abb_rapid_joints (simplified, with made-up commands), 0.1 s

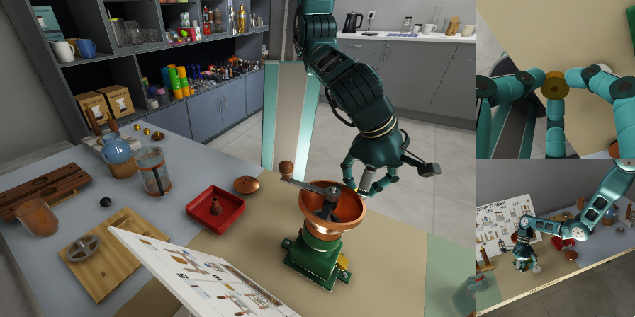R joints -9 19 67 40 -85 89, 471 138 97, 1 1 -100, 12 -99 -1, 22, tips 0 -20 151, 16 9 152, -17 10 151. Torso joints 836. Base. Camera 873 -66 447, -81 -15 -56, -16 99 -3
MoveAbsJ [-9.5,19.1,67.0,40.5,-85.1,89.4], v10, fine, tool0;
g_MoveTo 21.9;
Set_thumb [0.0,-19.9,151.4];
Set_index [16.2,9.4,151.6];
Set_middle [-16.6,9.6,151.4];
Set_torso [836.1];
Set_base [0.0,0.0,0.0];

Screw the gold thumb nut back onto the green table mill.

MoveAbsJ [-7.3,22.4,72.7,40.0,-96.1,90.6], v400, fine, tool0;
g_MoveTo 7.5;
Set_thumb [0.0,-5.5,144.6];
Set_index [-2.2,-1.5,140.8];
Set_middle [2.3,-0.8,140.5];
